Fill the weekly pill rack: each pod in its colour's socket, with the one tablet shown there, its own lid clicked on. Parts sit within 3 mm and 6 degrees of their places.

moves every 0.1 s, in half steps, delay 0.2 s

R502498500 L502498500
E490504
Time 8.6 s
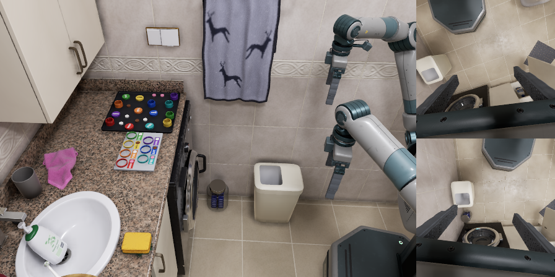C542 R620683524500600500474500403128e694641558 L599701429500600500474500403128e637653355

E466513
E433526
E400538
E377547
E369550
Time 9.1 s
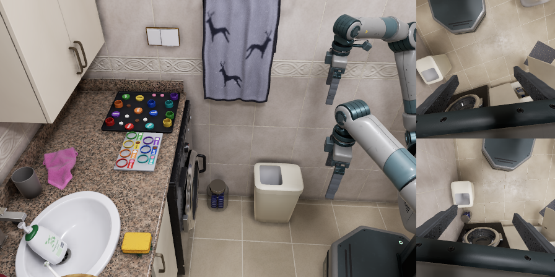C542 R620683524500600500474500403128e694641558 L599701429500600500474500403128e637653355

E379546
E404536
E441523
hold
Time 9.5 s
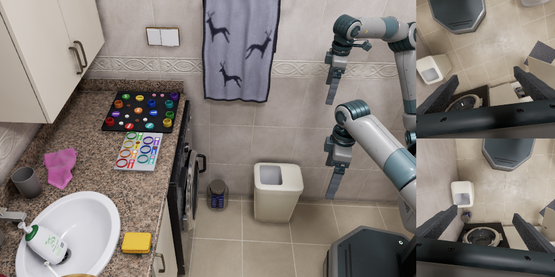C542 R620683524500600500474500403128e694641558 L599701429500600500474500403128e637653355

hold
hold
hold
hold
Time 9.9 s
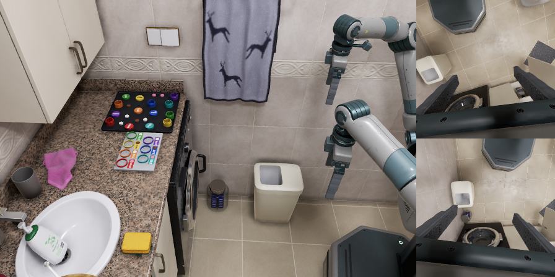C542 R620683524500600500474500403128e694641558 L599701429500600500474500403128e637653355

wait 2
R503494500 L503492500
R503484500e497486500 L503482500e498486503
R503470500e497472500 L503470500e498470503
R503456500e497456500 L502456501e496456502
R504444501e496450499 L503446500e498450503
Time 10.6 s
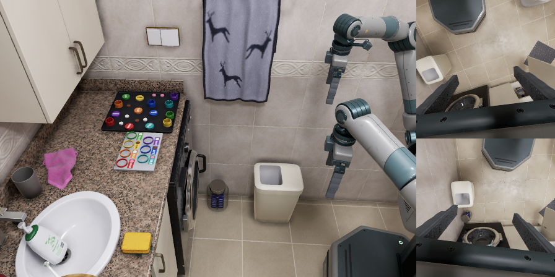C542 R620681524500600500474500403128e694640558 L599699428500600500474500403128e637652355

R503434500e494448495 L503434500e498446506
R503436500e492448497 L503436500e498446506
R503442500e494448498 L502440501e496448505
R502446501e496448499 L502446501e496448502
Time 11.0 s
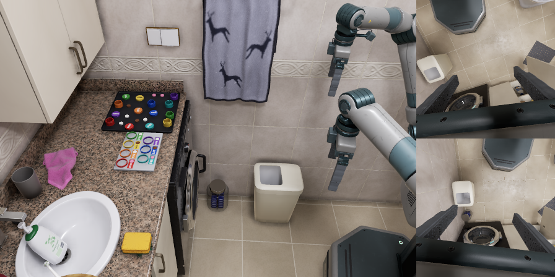C542 R620672524500600500474500403128e694632557 L599690428500600500474500403128e637644355

R502446501e496448499 L503446500e496448502
R503444500e496448499 L503446500e498448503
R503448500e497450500 L503448500e496448502
R503446500e497448500 L503446500e496448502
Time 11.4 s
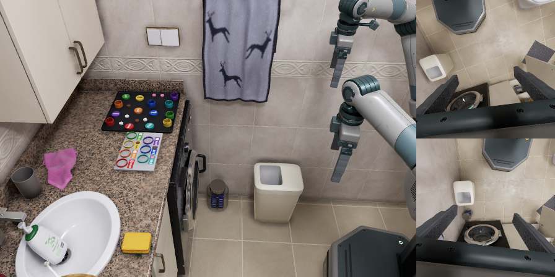C542 R620663524500600500474500403128e694623557 L599680429500600500474500403128e637635356

R503446500e496448502 L503444500e496448502
R504444501e496448499 L503444500e498446503
R504444501e496450499 L503444500e498448503
R503448500e496450499 L503448500e498450503
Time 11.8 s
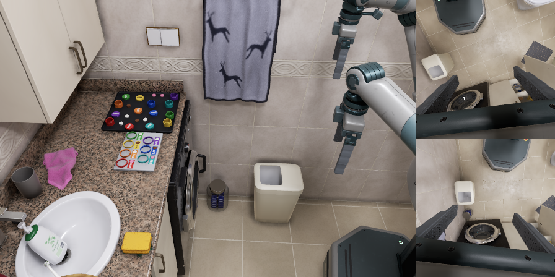C542 R620653524500600500474500403128e694614557 L599671429500600500474500403128e637626355

R503448500e496450499 L503448500e496450502
R503448500e496450499 L503448500e496450502
R502448501e494450501 L502448501e496450502
R502448501e494450501 L502448501e496448502
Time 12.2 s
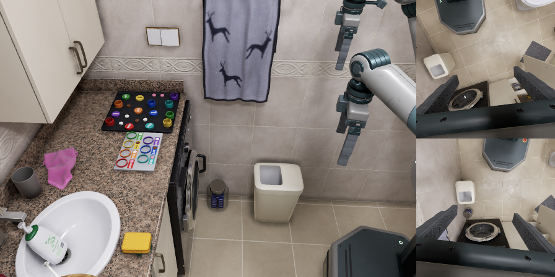C542 R620645524500600500474500403128e694605557 L599663428500600500474500403128e637617355

R503448500e496448502 L503448500e496448502
R503454500e498448503 L503452500e497448500
R503462500e498454503 L503462500e496456499
R503476500e498470503 L503474500e496470499
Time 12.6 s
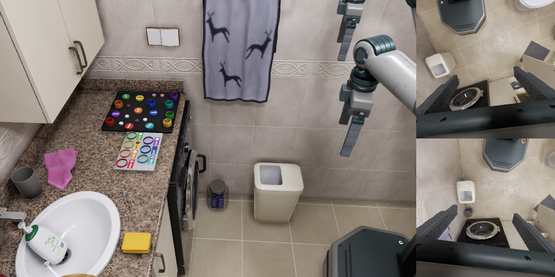C542 R620636524500600500474500403128e694596557 L599654429500600500474500403128e637608355

hold
hold
hold
hold
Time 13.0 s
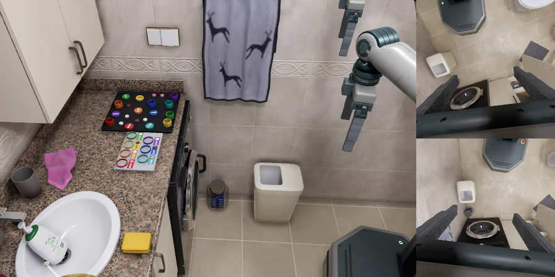C542 R620632524500600500474500403128e694590558 L599650428500600500474500403128e637602355

R504496501 L504498501
hold
hold
R503498500 B502501500
B506503500
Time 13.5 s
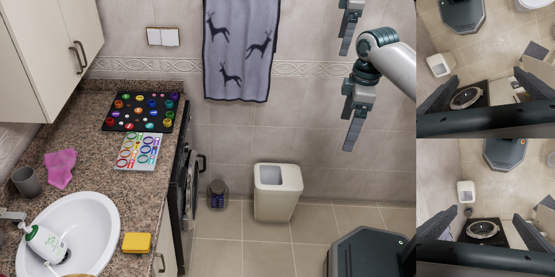C542 R620632524500600500474500403128e694590558 L599650428500600500474500403128e637602355

B511505500
B517508501
B522511501
B526513501
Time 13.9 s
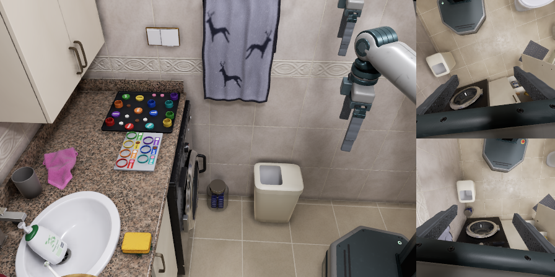C542 R618632524500600500474500403128e692590558 L597650428500600500474500403128e634602355

B531514501
B535517501
B539519501
B543521501
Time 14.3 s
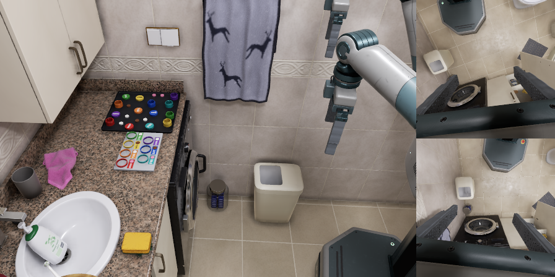C542 R606632521500600500474500403128e680590555 L585650426500600500474500403128e623602352

B547522502
B551524502
B554525502
B556527502
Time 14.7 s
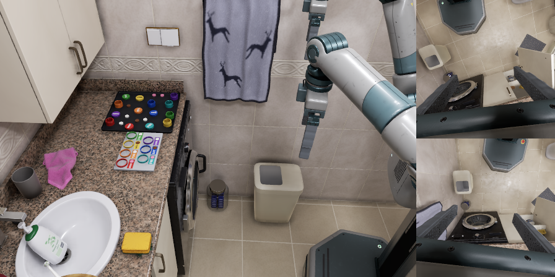C542 R587632517500600500475500403128e660590551 L566650421500600500475500403128e604602348

B558528502
B561529502
B563530502
B563531502
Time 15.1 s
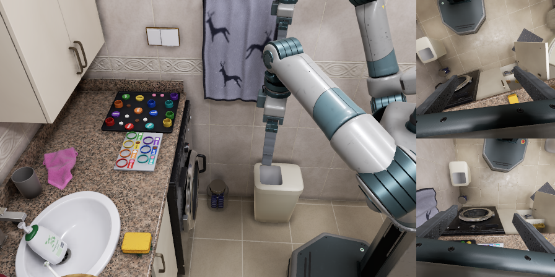C542 R560632512500600500475500403128e634590546 L540650416500600500475500403128e579602343

B564531502
B565531502
B565531502
B565531502
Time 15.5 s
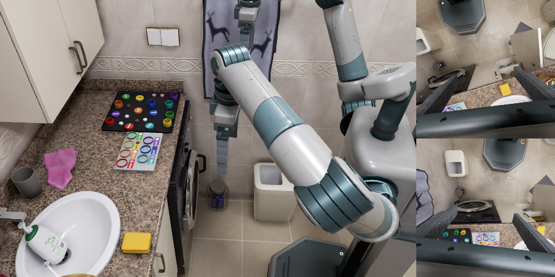C542 R531632505500600500476500403128e604590540 L511650409500600500476500403128e551602336

B564531502
B563531502
B562530502
B560529502
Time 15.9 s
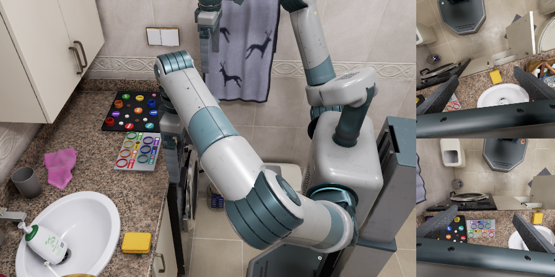C542 R501632498500600500476500403128e574590534 L482650402500600500476500403128e522602330

B558527502
B555526502
B552525502
B549524502
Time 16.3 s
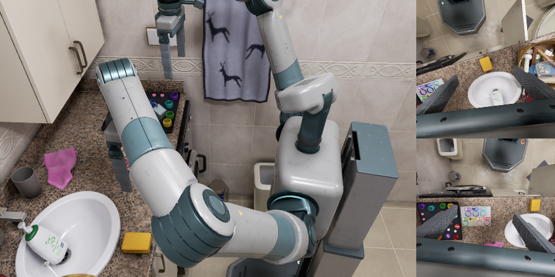C542 R473632492500600500477500403128e546590528 L454650395500600500477500403128e495602323

B546522502
B542520501
B537518501
B533516501
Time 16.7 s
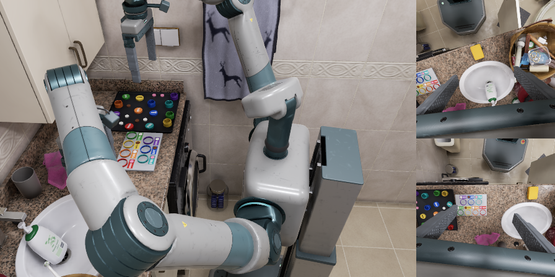C542 R450632486500600500477500403128e523590523 L432650390500600500478500403128e473602318

B529513501
B524511501
B519509501
B514507500
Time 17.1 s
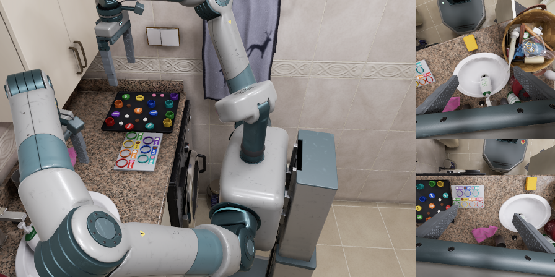C542 R434632482500600500478500403128e507590519 L416650386500600500478500402128e458602314

B510505500
hold
hold
hold
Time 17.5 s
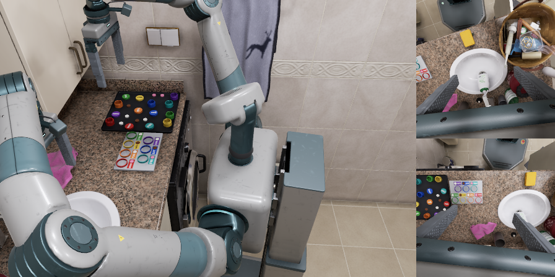C542 R427632481500600500478500402128e500590517 L409650384500600500478500402128e451602312

hold
hold
hold
hold
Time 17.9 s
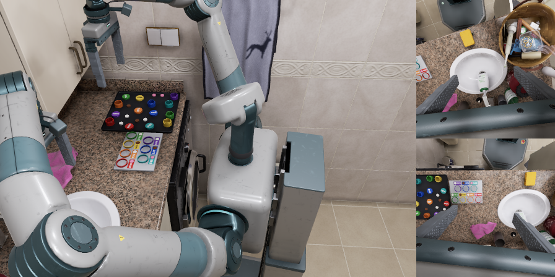C542 R427632481500600500478500402128e499590517 L410650384500600500478500402128e450602312

hold
hold
hold
R500502503500502500500
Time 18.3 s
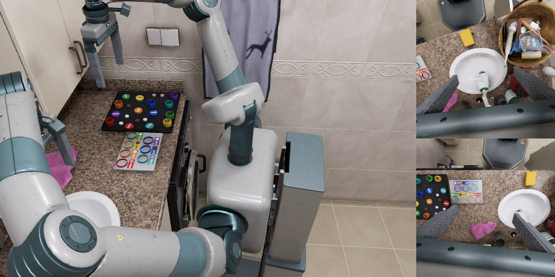C542 R426632481500600500478500402128e499590517 L409650384500600500478500402128e450602312

R496510507498504499500
R494518513496508499500e484518523
R491528521494512498500e480528538
R486538527493518499500e476536548
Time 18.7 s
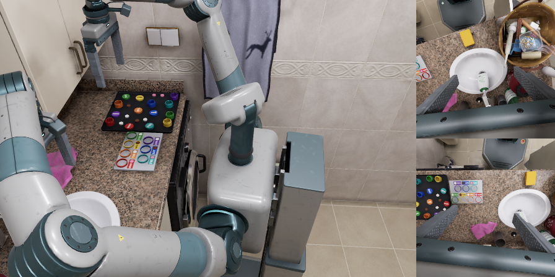C542 R426633481500600500477500403128e499590517 L409650384500600500478500402128e450602312

R482550534491522498500e473544555
R481560539490526497500e471554567
R480570543487532497500e469566576
R479578548485536496500e471576582
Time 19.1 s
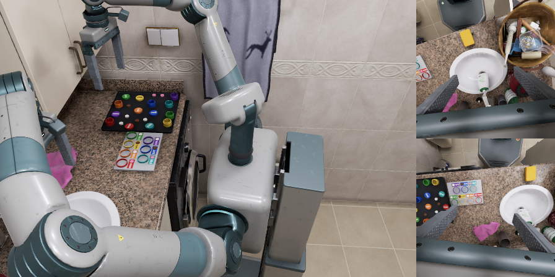C542 R424639485501600496468497405128e496595525 L409650384500600500478500402128e450602312

R480588553484542495500e475588588
R480596559484546495500e479598592
R483602561484550495500e487608595
R488608565482556493500e497616596
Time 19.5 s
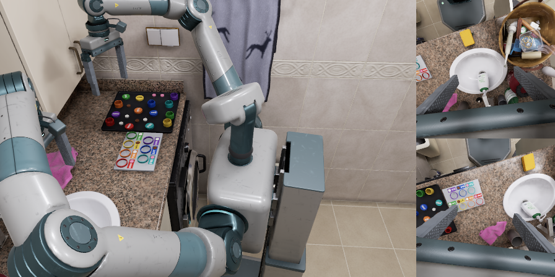C542 R420652493502599488450491414128e492607538 L409650384500600500478500402128e450602312

R492612566482560493500e508622594
R500616570481564492500e519626590
R504618573482566493500e530630587
R510618576482570490500e545632581
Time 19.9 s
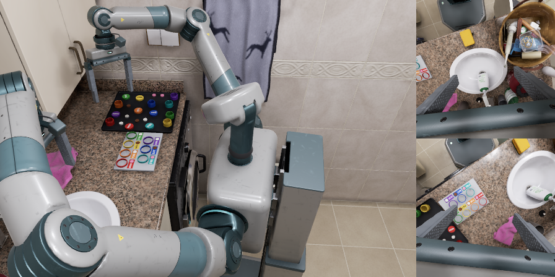C542 R417670504500597477425485436128e491626555 L409650384500600500478500402128e450602312

R519616578485574490500e557628573
R526612578485576490500e569624564
R534608582486578489500e581616556
R541602583488578490500e587604545
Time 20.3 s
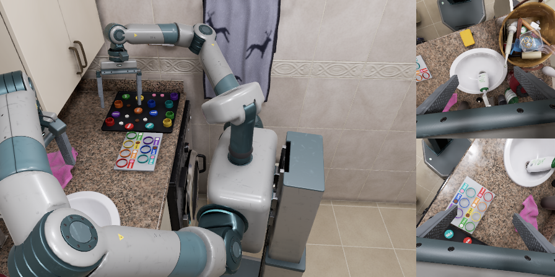C542 R418691517494595468405485473128e498648569 L409650384500600500478500402128e450602312

R547596582489578488500e595590536
R552590582490576490500e601580528
R556580580492574491500e604570521
R562572579495570491500e602558514
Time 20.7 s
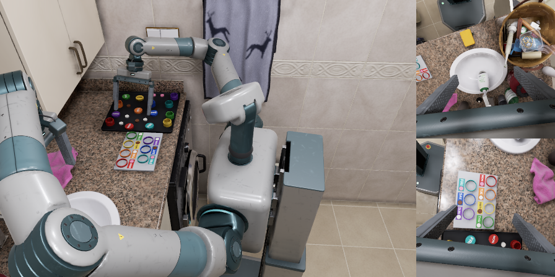C542 R424709531485593466402491519128e513667578 L409650385500600500478500402128e450602312

R564562573496566492500e600544507
R564552570499562492500e596530503
R562542564501558493500e589520498
R558534558501552496500e579514495
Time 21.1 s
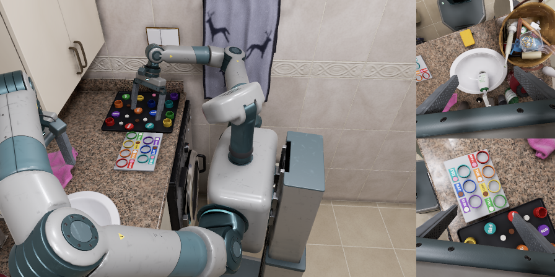C542 R434722545476592470419498558128e532677581 L409650385500600500478500402128e450602312

R555528550501546496500
R550522543501538496500
R542516534503532497500
R534510528503526497500
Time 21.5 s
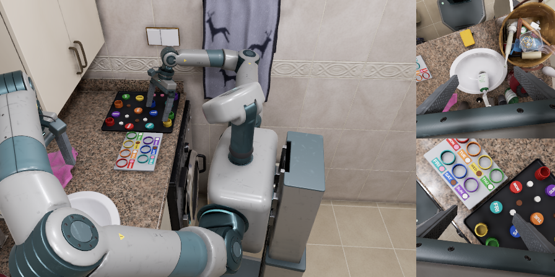C542 R444729555471593479441500581128e547680580 L409650384500600500478500402128e450602312

R525506520501518498500
R517502511501512498500
R509500505
hold
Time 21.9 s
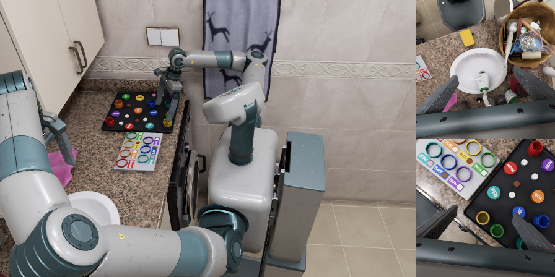C542 R450732561469594484456500590128e554681579 L409650385500600500478500402128e450602312

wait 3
R503496497
R504494495
hold
hold
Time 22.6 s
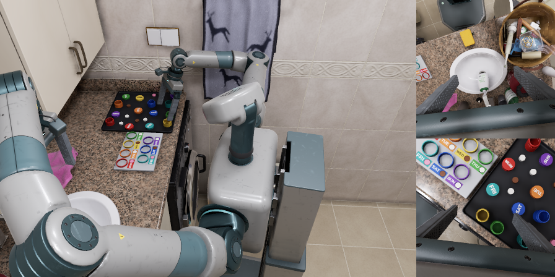C542 R451732562469594486458500591128e555681578 L409650385500600500478500402128e450602312

hold
R505510497500500500460
R509524495500500500460
R509538495500500500460
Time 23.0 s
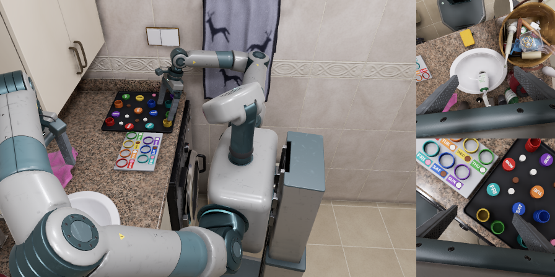C542 R451732561469594486458500591128e556681578 L409650385500600500478500402128e450602312

R507546495502500501461
R503552497
R503554497
R501548498
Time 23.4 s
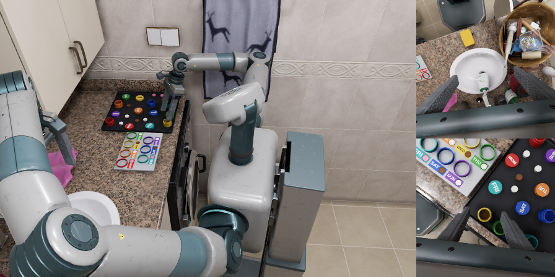C542 R452737561469594486458500591055e557681578 L409650385500600500478500402128e450602312

R503538500
R503522497
R503510497
hold
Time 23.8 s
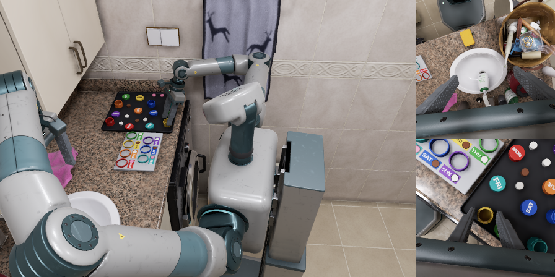C542 R452746561469594486458500591048e558682578 L409650385500600500478500402128e450602312

R501498498500500500482
hold
hold
hold
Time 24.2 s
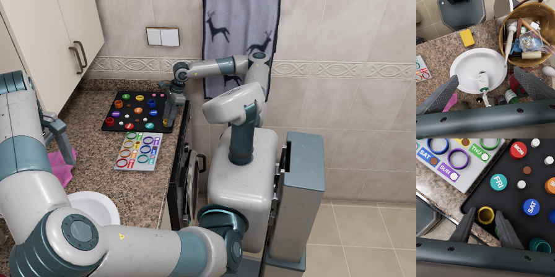C542 R452748561469594486458500591038e558682578 L409650385500600500478500402128e450602312

hold
R501498498500500500504
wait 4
R500474497
R496450492
R478428477
R457426455500502500500
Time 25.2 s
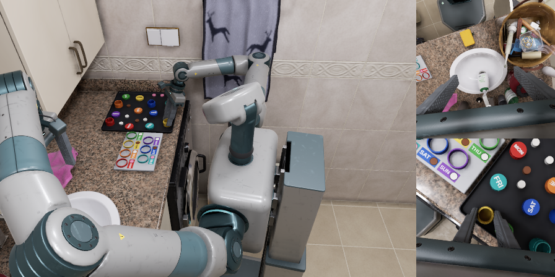C542 R452747561469594486458500591038e558682578 L409650385500600500478500402128e450602312

R429440432500504500500
R410462414500506500500
R401482403500506500500 L500500497
R398492401500506500500e364492502
